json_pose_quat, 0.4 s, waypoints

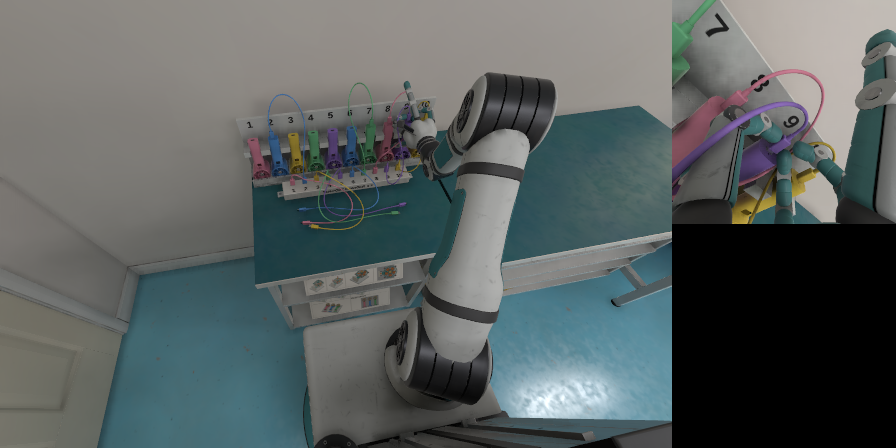R 781 -206 192, 100 2 -2, 2 -100 0, 20, tips 0 -18 133, 112 -36 129, 11 15 132, -10 14 133, -113 -37 129. Base. Head -10 56. Camera 13 173 756, 55 -10 -83, -17 -99 0
{"arm": {"position": [0.781, -0.206, 0.192], "rotation": [0.007, -0.714, -0.005, -0.700], "gripper": 0.020, "thumb": [0.000, -0.018, 0.133], "index": [0.112, -0.036, 0.129], "middle": [0.011, 0.015, 0.132], "ring": [-0.010, 0.014, 0.133], "little": [-0.113, -0.037, 0.129]}, "base": [0.000, 0.000, 0.000], "head": [-0.172, 0.973]}

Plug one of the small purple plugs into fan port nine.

{"arm": {"gripper": 0.010, "thumb": [0.000, -0.013, 0.133], "index": [0.112, -0.036, 0.130], "middle": [0.008, 0.011, 0.132], "ring": [-0.007, 0.010, 0.133]}, "base": [0.000, -0.001, 0.000]}
